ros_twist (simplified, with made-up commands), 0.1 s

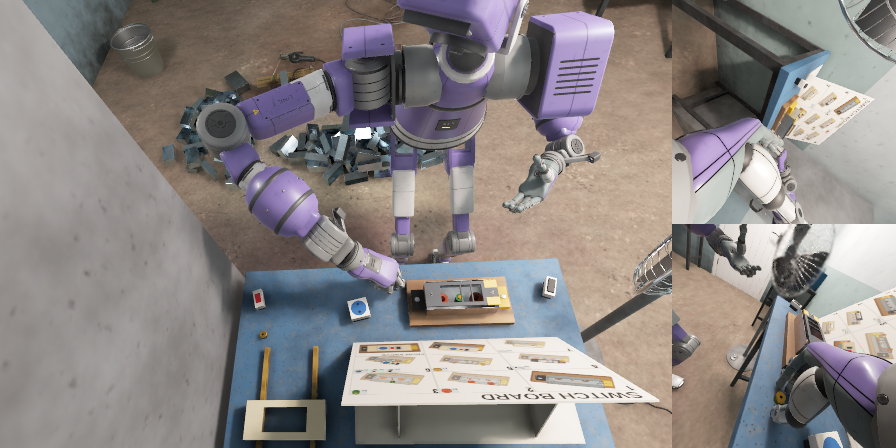R 403 -183 866, 0 0 -100, 25 97 0, 25, tips 15 27 125, 24 67 125, 6 66 125, -10 40 66. L 214 158 952, 34 -63 70, -69 34 64, 96, tips 15 12 123, 21 -106 124, 4 -106 125, -13 -107 122. Base. Camera 758 -184 1732, -51 -10 -86, -1 99 -12

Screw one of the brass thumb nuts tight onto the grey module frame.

right_twist: {linear: {x: 0.000, y: 0.000, z: 0.000}, angular: {x: 0.00, y: 0.00, z: 0.00}}
right_gripper: {position: 0.016}
right_thumb: {thumb_x: 0.000, thumb_y: 0.020, thumb_z: 0.000}
right_index: {index_x: 0.000, index_y: -0.020, index_z: 0.000}
right_middle: {middle_x: 0.000, middle_y: -0.020, middle_z: 0.000}
right_ring: {ring_x: 0.000, ring_y: 0.000, ring_z: 0.000}
left_twist: {linear: {x: 0.000, y: 0.000, z: 0.000}, angular: {x: 0.00, y: 0.00, z: 0.00}}
left_gripper: {position: 0.096}
left_thumb: {thumb_x: 0.000, thumb_y: 0.000, thumb_z: 0.000}
left_index: {index_x: 0.000, index_y: 0.000, index_z: 0.000}
left_middle: {middle_x: 0.000, middle_y: 0.000, middle_z: 0.000}
left_ring: {ring_x: 0.000, ring_y: 0.000, ring_z: 0.000}
cmd_vel: {linear: {x: 0.000, y: 0.000}, angular: {z: 0.00}}
